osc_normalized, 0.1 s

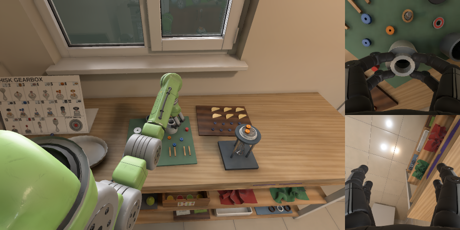R 473 -425 185, 0 0 -100, 64 77 0, 126, tips 18 -74 147, 18 74 147, -18 74 147, -18 -74 147. L 602 310 58, 0 0 -100, 13 99 0, 28, tips 18 22 130, 18 -21 130, -18 -21 130, -18 21 131. Base. Head 28 46. Camera 105 38 705, 61 33 -72, 47 -88 0

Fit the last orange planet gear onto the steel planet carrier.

[0.000, 0.000, 0.000, 0.000, 0.000, 0.000, -1.00, 0.000, 0.000, 0.000, 0.000, 0.000, 0.000, 0.000, 0.000, 0.000, 0.000, 0.000, 0.000, 0.004, 0.005, 0.026, 0.000, 0.000, 0.000, 0.80, 0.000, 0.000, 0.000, 0.000, 0.000, 0.000, 0.000, 0.000, 0.000, 0.000, 0.000, 0.000, 0.000, 0.000, 0.000, 0.000, 0.000]
